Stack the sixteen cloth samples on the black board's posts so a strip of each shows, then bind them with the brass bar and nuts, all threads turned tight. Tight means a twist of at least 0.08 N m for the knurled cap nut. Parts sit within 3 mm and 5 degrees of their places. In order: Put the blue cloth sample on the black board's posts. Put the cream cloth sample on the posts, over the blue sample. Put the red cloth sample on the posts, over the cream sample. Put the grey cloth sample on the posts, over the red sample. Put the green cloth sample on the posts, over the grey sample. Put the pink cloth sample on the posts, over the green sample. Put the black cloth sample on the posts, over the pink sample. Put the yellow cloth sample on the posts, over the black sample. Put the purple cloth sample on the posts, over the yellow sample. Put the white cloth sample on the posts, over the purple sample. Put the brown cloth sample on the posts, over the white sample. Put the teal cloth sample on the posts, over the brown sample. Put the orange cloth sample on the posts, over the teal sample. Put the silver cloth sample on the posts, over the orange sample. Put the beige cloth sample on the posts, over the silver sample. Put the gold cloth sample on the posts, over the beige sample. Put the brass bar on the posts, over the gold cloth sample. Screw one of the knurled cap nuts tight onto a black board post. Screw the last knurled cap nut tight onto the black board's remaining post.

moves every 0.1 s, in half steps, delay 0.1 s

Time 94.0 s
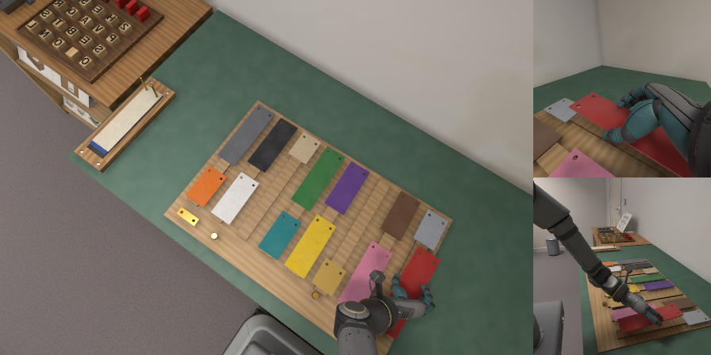C570 R589691260540569560588490454049t513508605i518565605m503574606e528604194

R466382521497500501500
R447396536
R422422550496500502500
R406448560
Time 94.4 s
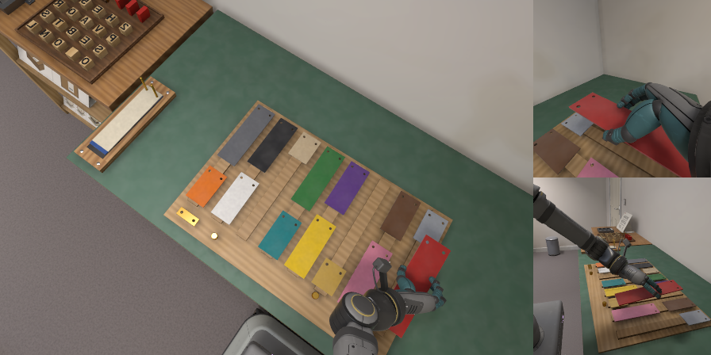C570 R583673264540570559588489454049t513508605i518565605m503574606e523602184

R395470567496500502500
R391482569
R391486569497502501500
R391488569
